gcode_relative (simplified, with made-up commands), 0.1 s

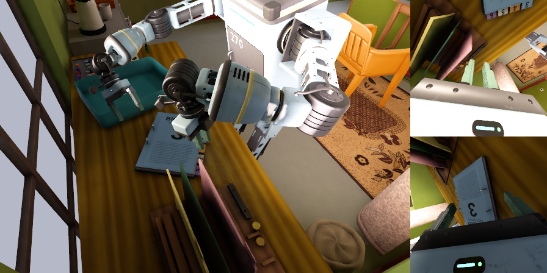R 586 -10 153, -20 64 -74, 65 -48 -59, 110. L 453 363 302, -23 7 -97, -86 -48 17, 20. Base. Camera 664 774 813, -32 -61 -73, -90 44 2

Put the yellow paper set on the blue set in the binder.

T2 G91 G1 X12.1 Y13.9 Z-3.2 A2.0 B0.3 C-3.8 S20.0
